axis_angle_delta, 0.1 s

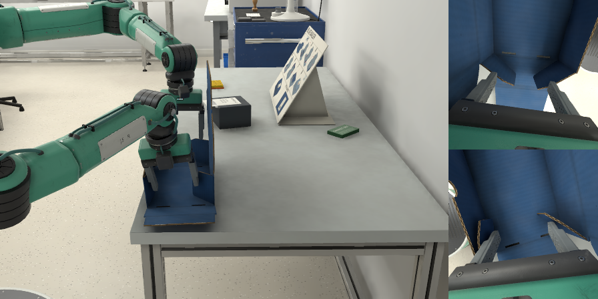R 632 -89 834, 14 28 -95, 99 -4 14, 85. L 632 143 866, -1 0 -100, -100 0 1, 91. Base. Camera 750 -1179 1349, 0 93 -37, 100 0 -1

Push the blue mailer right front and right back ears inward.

right position: 0.1 0.8 0.0; rotation: -1.00 0.07 0.00 1.1; gripper: 10.0
left position: 0.0 0.0 -0.6; rotation: -0.15 0.90 -0.40 0.3; gripper: 9.0
base: 0.0 0.0 0.0
